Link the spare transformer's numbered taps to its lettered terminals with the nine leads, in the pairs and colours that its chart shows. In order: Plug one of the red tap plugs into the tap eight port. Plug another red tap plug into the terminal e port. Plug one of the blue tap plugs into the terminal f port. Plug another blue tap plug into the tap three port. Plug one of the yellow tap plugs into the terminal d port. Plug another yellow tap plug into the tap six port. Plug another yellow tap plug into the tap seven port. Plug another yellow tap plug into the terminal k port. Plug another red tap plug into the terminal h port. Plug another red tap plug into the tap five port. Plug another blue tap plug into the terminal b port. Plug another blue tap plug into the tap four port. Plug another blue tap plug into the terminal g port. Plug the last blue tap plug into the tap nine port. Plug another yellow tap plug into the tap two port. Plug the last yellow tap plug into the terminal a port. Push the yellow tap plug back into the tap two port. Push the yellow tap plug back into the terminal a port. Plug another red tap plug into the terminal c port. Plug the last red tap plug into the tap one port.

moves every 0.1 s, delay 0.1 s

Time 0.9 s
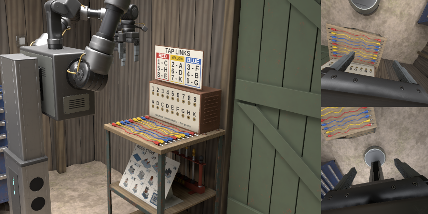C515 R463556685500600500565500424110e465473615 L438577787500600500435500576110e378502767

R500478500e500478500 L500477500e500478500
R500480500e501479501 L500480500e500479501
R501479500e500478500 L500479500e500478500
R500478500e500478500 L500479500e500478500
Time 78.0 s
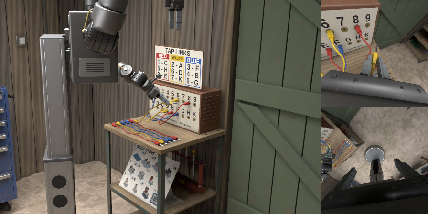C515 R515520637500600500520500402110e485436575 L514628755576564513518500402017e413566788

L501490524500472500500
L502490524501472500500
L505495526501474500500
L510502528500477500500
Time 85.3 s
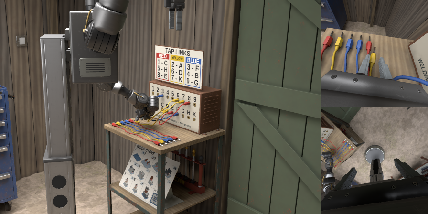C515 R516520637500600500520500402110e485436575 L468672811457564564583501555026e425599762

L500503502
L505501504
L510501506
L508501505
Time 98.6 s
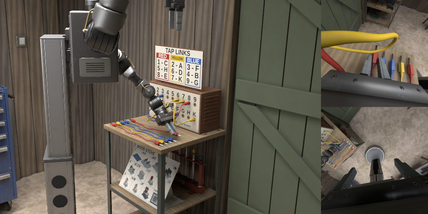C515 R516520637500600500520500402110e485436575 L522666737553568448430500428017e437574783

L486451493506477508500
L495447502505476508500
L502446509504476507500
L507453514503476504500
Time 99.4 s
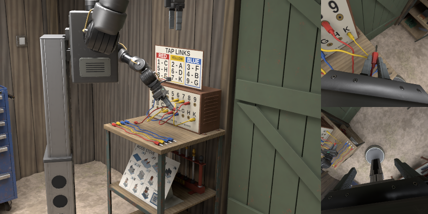C515 R515520637500600500520500402110e485436575 L519631741563577497492503400017e432560791

L505489513501472493500
L505491513502472493500
L505490513502472493500e512518490
L504490512502472493500e526503493
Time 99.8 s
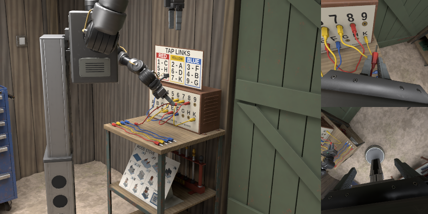C515 R515520637500600500520500402110e485436575 L521627747566571524532503405017e435567787

L506490514502473493500e536494496
L514498520502479495500e526502493
L523507525501485497500e511517489
L523514525500492499500e498522489
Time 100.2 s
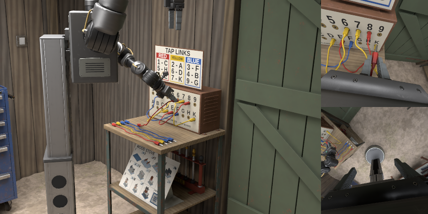C515 R516520637500600500520500402110e485436575 L526625754560565547562500421017e444570784

L521511521e497514492
L514506514e498507496
Le498506497
hold
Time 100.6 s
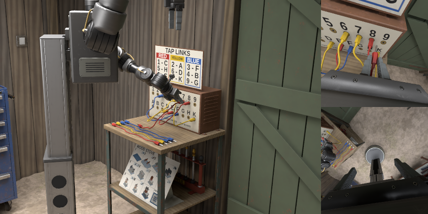C515 R515520637500600500520500402110e485436575 L533629761558564550565500424017e443574782

hold
hold
hold
L500512500
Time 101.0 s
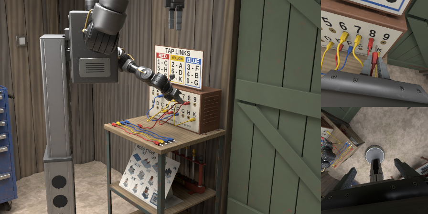C515 R515520637500600500520500402110e485436575 L533629760558564550565500424017e443574782

L500523499
L501530500
L501532500e513504493
L500533505e507508492
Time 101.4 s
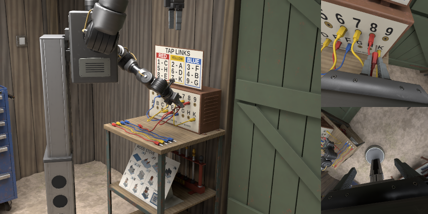C515 R515520637500600500520500402110e485436575 L533638761558564550565500424017e450572781

L499530510e503508494
L499527515
L500525517
L501523514
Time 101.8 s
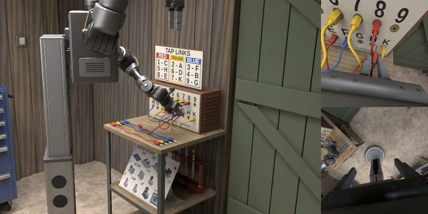C515 R515520637500600500520500402110e485436575 L533650765558564550565500424017e450575779

L502520509500499500500
L501513504
hold
hold
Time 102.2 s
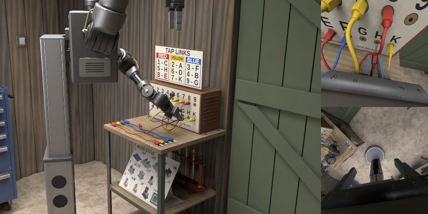C515 R516520637500600500520500402110e485436575 L534657768558564550566500425017e451577777

hold
hold
hold
L503500503
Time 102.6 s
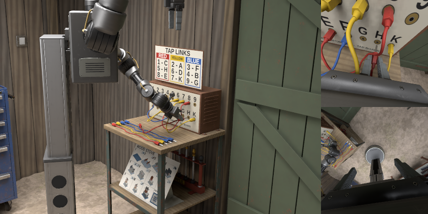C515 R515520637500600500520500402110e485436575 L534657768558564550566500425017e451577777

L505500505
L507500506
L508500508500501501500
L511500510
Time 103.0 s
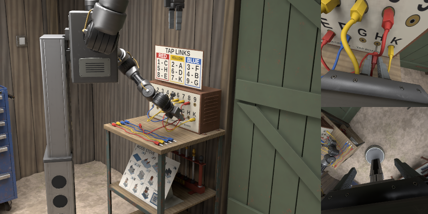C515 R515520637500600500520500402110e485436575 L535657770558564551566500425017e451577777

L514500512
L515500513
L516499514500500499500
L518499517500500498500
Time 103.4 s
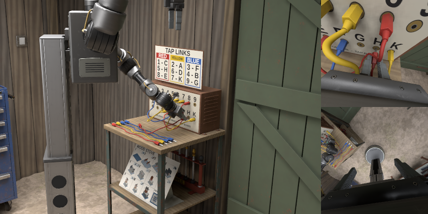C515 R515520636500600500520500402110e485436575 L539657773558564550565501424017e453577776

L520499519
L518500517
hold
hold
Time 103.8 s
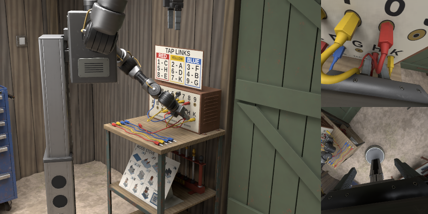C515 R515520636500600500520500402110e485436575 L542657775558565550565501424017e454577776

hold
L504500505
L499500500500500499510
L498500499500500500509
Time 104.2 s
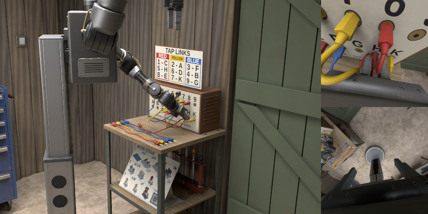C515 R515520636500600500520500402110e485436575 L542657775558564550565501424016e453577776

hold
hold
L498497499
L491490493
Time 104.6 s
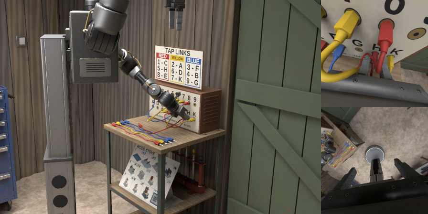C515 R515520636500600500520500402110e485436575 L542657775558564550565501424025e453577776

L483481486
L475472480
L471467476
L470465474
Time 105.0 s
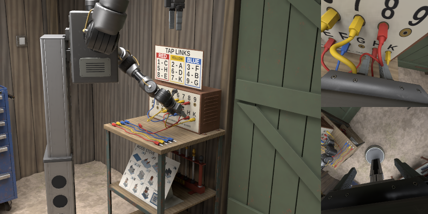C515 R516520637500600500520500402110e485436575 L534649769558564550565501424025e448572781

L469464473
L467465475499498500500
L464469482498495501500
L459478500496487502500
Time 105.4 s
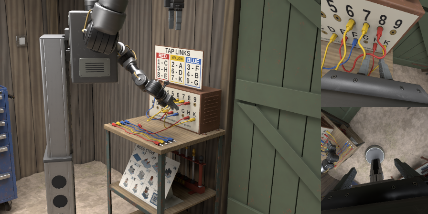C515 R515520637500600500520500402110e485436575 L521635758557565550566500425025e452560786

L454488517493480504500
L450497530492475506500
L450502537492473506500
L454508537493472505500
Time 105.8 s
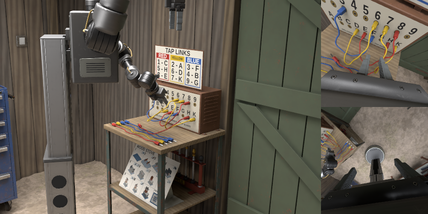C515 R515520637500600500520500402110e485436575 L503630766538573557584498446025e437566788

L457515533495472504500e484508498
L461526525500472502500
L463536519506472501500
L466545513510473501500
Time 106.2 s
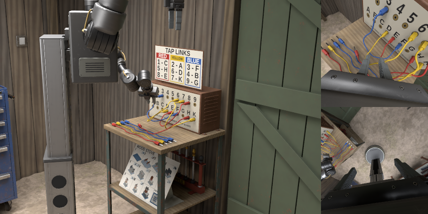C515 R516520637500600500520500402110e485436575 L486638778511577563598500482025e433570786

L471549509512475500500
L478549506511481500500
L484546505508486500500e505537471
L491539505504493500500e497534472
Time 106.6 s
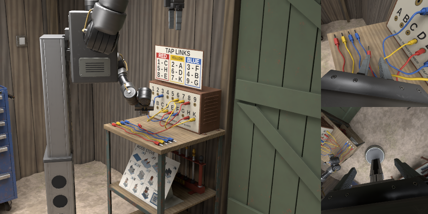C515 R515520637500600500520500402110e485436575 L475658782489566574599501514025e437584776

L496530505
L498517504500500500500
hold
hold
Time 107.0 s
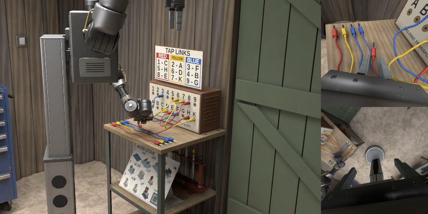C515 R515520637500600500520500402110e485436575 L474668784486564575598500518025e434592769

hold
hold
hold
L499500501501493499500
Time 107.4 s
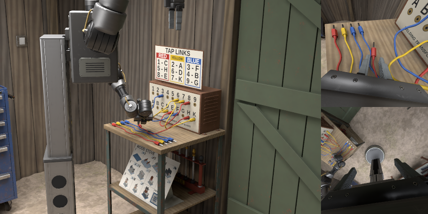C515 R516520637500600500520500402110e485436575 L474668784486564575598500518025e434592769

L499501503501487497500
L500501505501483496500
L499502508501484497500
L497506512501489498500
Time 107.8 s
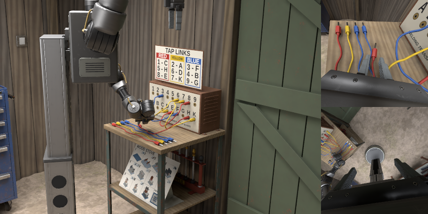C515 R515520637500600500520500402110e485436575 L474669786475564573594496535025e435595765

L494510517
L494515514
L496516508
L499512502
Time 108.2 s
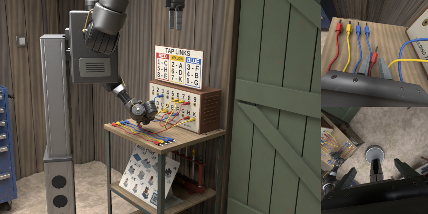C515 R515520637500600500520500402110e485436575 L472673791471564571591495542025e431602758

L500505500500500500474
hold
hold
hold
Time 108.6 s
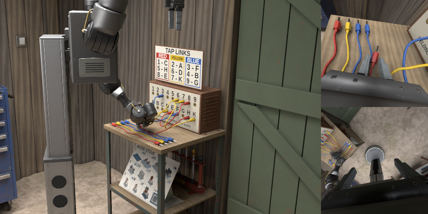C515 R515520636500600500520500402110e485436575 L471675791470564571591495542016e431602757

hold
hold
L503500501
L503489501
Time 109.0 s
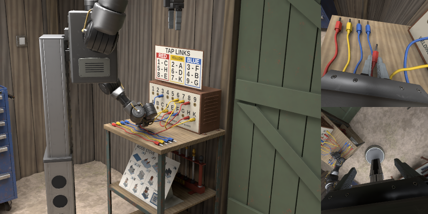C515 R515520636500600500520500402110e485436575 L471675791470564571591496542015e431602757

L502476500500503499500
L497464496499510502500
L492457491499517504500
L495450490499516504500
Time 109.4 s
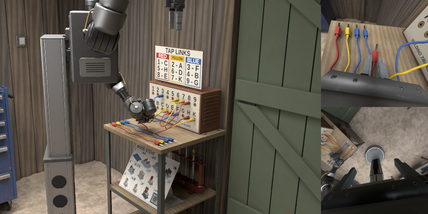C515 R516520637500600500520500402110e485436575 L472665790477564573594496533015e432588774

L503445491499511503500
L513442493499507502500
L518445496500507502500
L522454498500514501500
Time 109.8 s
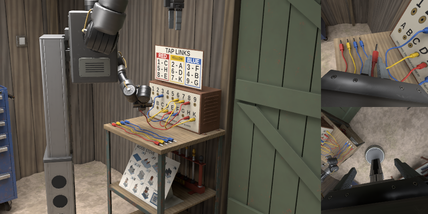C515 R515520637500600500520500402110e485436575 L474643787487564575598499517015e435569786

L524465499500522500500
L523476499500527500500
L521485499500529500500
L521489500500529500500
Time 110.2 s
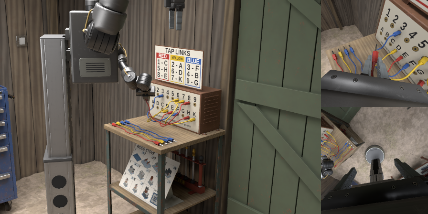C515 R515520637500600500520500402110e485436575 L484630786510564576599500487015e432558792

L520490500500528500500
L515492499500521500500
L509495499499513500500
L507496499499509500500
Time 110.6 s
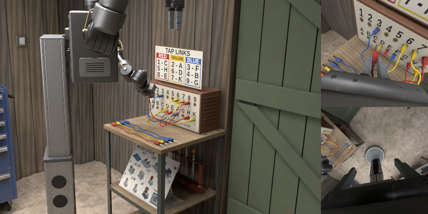C515 R515520637500600500520500402110e485436575 L491626786535564569589500454015e427549795

L506496500500509500500e500485504
L506498498500509500500e507481504
L506498498499508500500e514480505
L506498500500509500500e517478502
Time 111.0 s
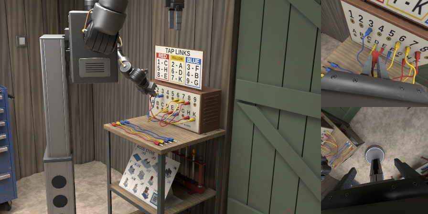C515 R515520637500600500520500402110e485436575 L494625786543564563583500443015e429543796

L515498505500516500500e505480504
L522501508500520500500e489489503
L524511514500515501500e492500501
L525521519500508500500e503509498
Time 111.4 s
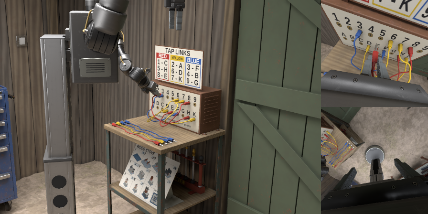C515 R516520637500600500520500402110e485436575 L501625788556564552568500427015e429538797

L523524519500503500500e512512497
L519520515
L511511508
hold
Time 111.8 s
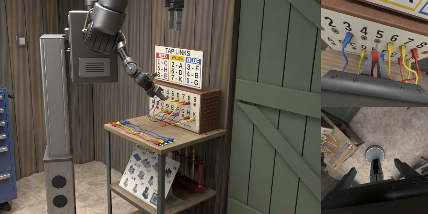C515 R516520637500600500520500402110e485436575 L510634795558564550565500424015e434542796

hold
hold
hold
hold
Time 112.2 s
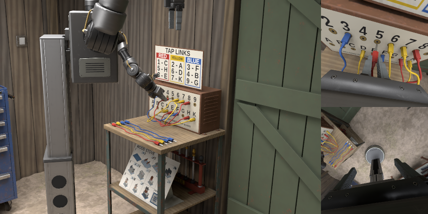C515 R515520637500600500520500402110e485436575 L509634795558564550565500424015e434542796

hold
L501500500
L503500501498501503500
L504500503496501505500
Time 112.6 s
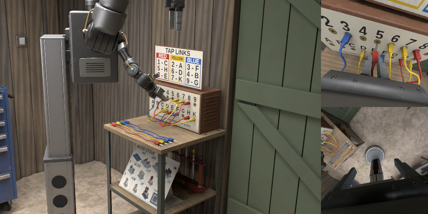C515 R516520637500600500520500402110e485436575 L510634795558564550565500424015e434541796

L505499506496501504500
L507499507498500502500
L510500509
L513500510
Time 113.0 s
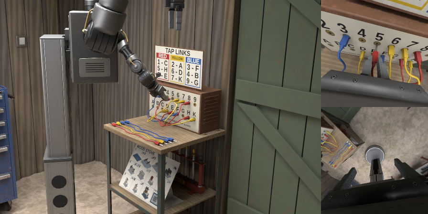C515 R515520637500600500520500402110e485436575 L512634797555569546564500423015e435540796

L515500512
L515500513501500499500
L516500514
L519500516
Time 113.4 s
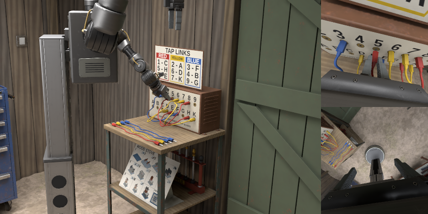C515 R515520636500600500521500402110e485436575 L516634800555570546564500423015e437540796

L517500515
L513500511502500497500
L512499511
L512499511502499497500
